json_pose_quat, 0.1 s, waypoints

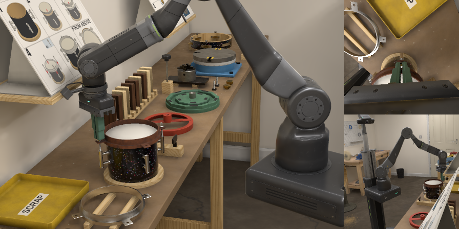R 526 328 994, -1 0 -100, 98 -19 -1, 4. Base. Camera -594 1350 1618, 60 -72 -36, -78 -63 -3
{"arm": {"position": [0.526, 0.328, 0.994], "rotation": [0.001, -0.770, -0.638, 0.003], "gripper": 0.004}, "base": [0.000, 0.000, 0.000]}

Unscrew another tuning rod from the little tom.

{"arm": {"position": [0.526, 0.329, 0.994], "rotation": [0.000, -0.679, -0.734, 0.002], "gripper": 0.000}, "base": [0.000, -0.001, 0.000]}
